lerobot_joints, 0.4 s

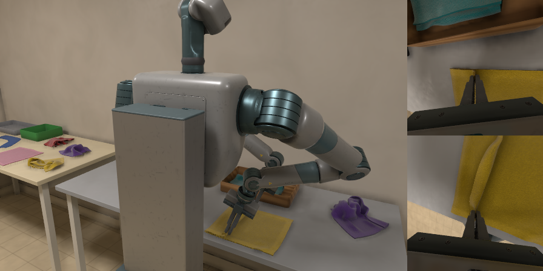R joints 59 29 -117 130 -148 61 -67, 295 -29 830, 0 34 -94, 5 -94 -34, 4. L joints 76 -9 -122 74 -97 78 -89, 518 -48 831, 0 35 -94, 4 -94 -35, 4. Torso joints 860. Base. Camera -666 -418 1532, 85 45 -28, 47 -88 1
{"right_j1.pos": 59.1, "right_j2.pos": 29.5, "right_j3.pos": -117.5, "right_j4.pos": 129.7, "right_j5.pos": -147.5, "right_j6.pos": 60.9, "right_j7.pos": -67.4, "right_grip.pos": 3, "left_j1.pos": 76.1, "left_j2.pos": -8.8, "left_j3.pos": -121.9, "left_j4.pos": 73.5, "left_j5.pos": -97.0, "left_j6.pos": 78.1, "left_j7.pos": -89.1, "left_grip.pos": 3, "t1.pos": 859.9, "forward.pos": 0.0, "left.pos": 0.0, "turn_left.pos": 0.0}

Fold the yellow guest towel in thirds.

{"right_j1.pos": 59.0, "right_j2.pos": 29.3, "right_j3.pos": -117.4, "right_j4.pos": 129.6, "right_j5.pos": -147.6, "right_j6.pos": 60.8, "right_j7.pos": -67.4, "right_grip.pos": 0, "left_j1.pos": 76.0, "left_j2.pos": -8.8, "left_j3.pos": -122.0, "left_j4.pos": 73.3, "left_j5.pos": -96.9, "left_j6.pos": 78.2, "left_j7.pos": -89.4, "left_grip.pos": 0, "t1.pos": 859.8, "forward.pos": -0.1, "left.pos": 0.2, "turn_left.pos": 0.0}
